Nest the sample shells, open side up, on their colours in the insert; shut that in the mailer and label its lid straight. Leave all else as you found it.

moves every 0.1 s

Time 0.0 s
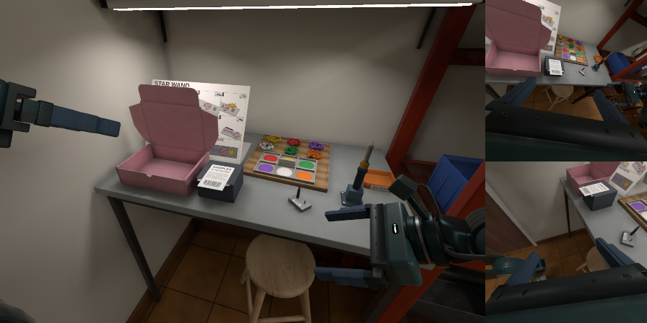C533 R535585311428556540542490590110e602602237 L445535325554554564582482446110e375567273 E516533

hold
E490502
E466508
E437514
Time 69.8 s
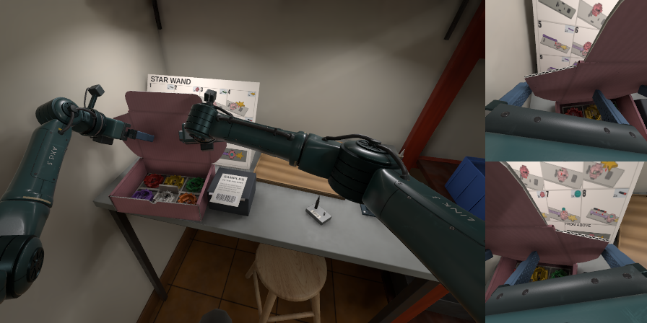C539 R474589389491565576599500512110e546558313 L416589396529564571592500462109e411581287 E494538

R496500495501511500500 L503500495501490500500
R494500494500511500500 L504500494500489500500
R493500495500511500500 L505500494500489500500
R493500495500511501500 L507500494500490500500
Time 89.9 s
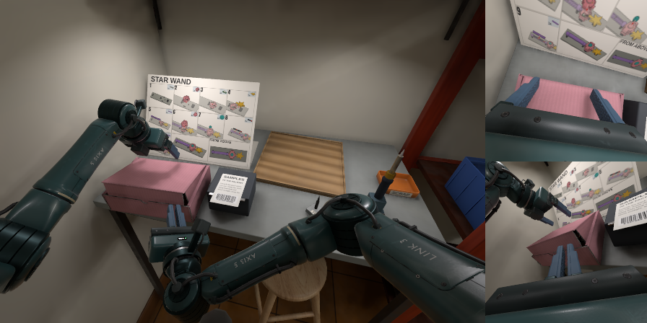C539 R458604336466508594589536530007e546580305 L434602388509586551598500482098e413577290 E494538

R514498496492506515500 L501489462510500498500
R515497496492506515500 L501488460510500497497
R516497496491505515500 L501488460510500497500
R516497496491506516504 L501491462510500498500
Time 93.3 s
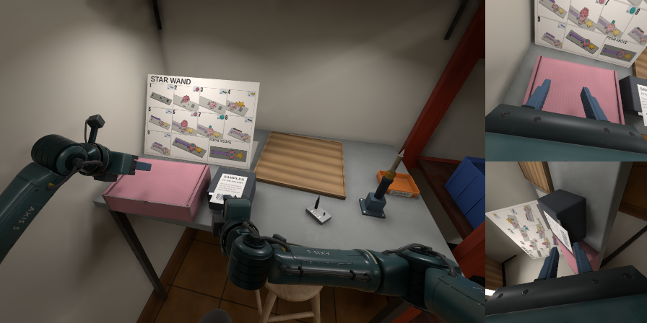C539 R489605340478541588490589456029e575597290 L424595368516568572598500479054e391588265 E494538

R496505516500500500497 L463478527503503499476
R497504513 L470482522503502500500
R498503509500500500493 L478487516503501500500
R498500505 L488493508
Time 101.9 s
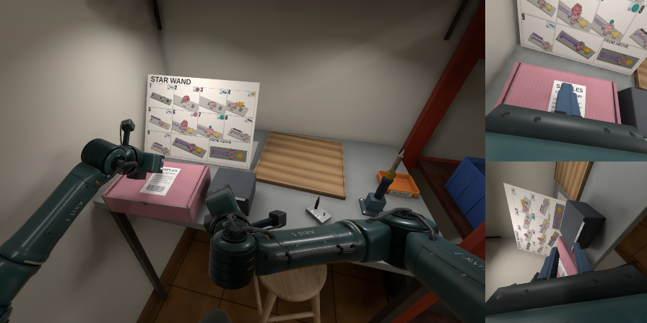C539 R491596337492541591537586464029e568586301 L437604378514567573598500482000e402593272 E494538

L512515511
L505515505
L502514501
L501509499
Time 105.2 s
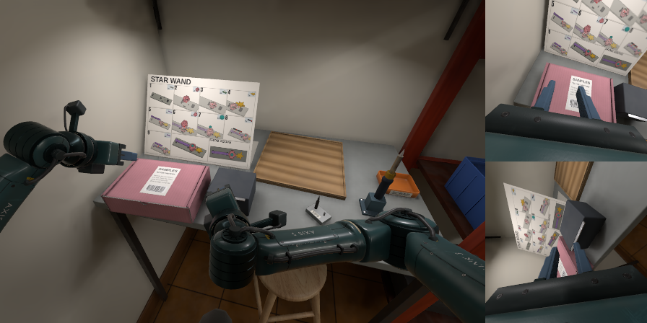C539 R491596337492541591537586465029e568586301 L421584364510565575599500487046e388586264 E494538

L479480506
L488489503501499500500
hold
hold
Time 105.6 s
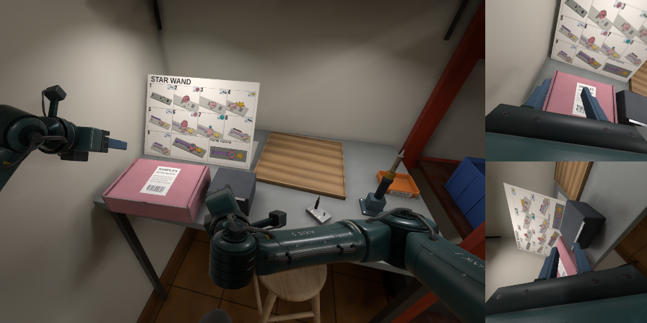C539 R491596337492541591537586465029e568586301 L415578365509564576599500489060e387583265 E494538

hold
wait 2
L501500500
hold
hold
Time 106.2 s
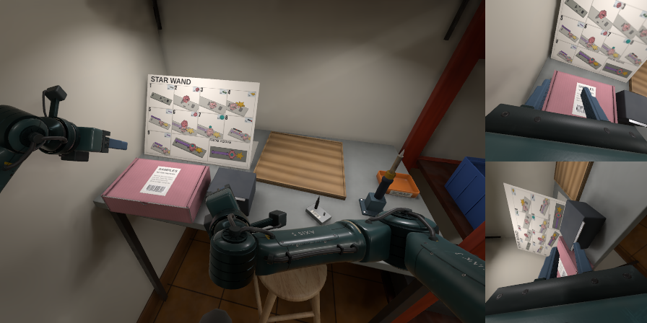C539 R491596337492541591537586464029e568586301 L415578365509564576599500489060e387583265 E494538

hold
hold
hold
hold
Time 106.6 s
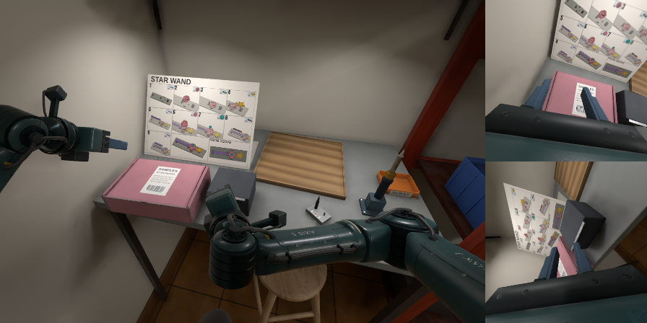C539 R491596337492541591537586465029e568586301 L415578365509564576599500489060e387583265 E494538

hold
hold
hold
hold
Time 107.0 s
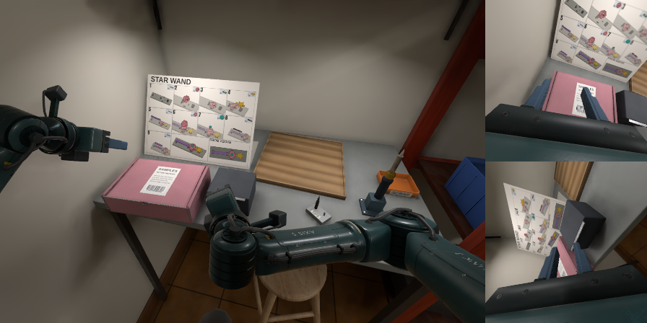C539 R491596337492541591537586465029e568586301 L415578365509564576599500489060e387583265 E494538

done
